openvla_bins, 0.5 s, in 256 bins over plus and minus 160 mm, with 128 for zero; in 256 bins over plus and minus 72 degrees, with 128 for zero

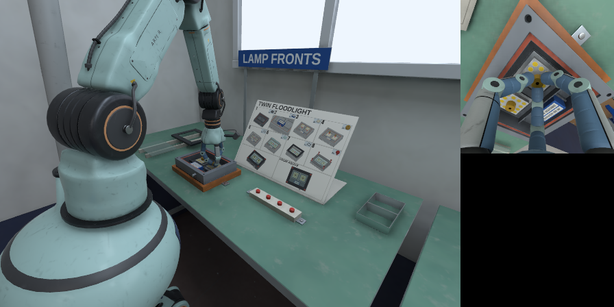R -64 34 876, 1 91 42, -62 34 -71, 11, tips 0 -14 146, 12 7 146, -12 7 146. Base. Camera 450, -1 -91 -41

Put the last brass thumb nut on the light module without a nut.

129 129 129 128 118 123 1 128 127 129 127 128 128 128 128 128 128 128 128
